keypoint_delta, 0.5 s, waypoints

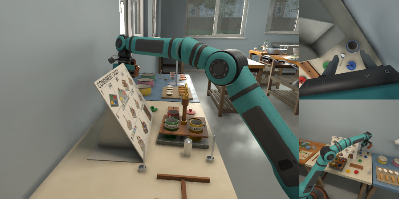R -143 281 1075, -9 98 -18, -88 1 48, 66. Camera 408, 0 31 95, 100 -1 0

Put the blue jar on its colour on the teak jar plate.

R483534499490498487491496489
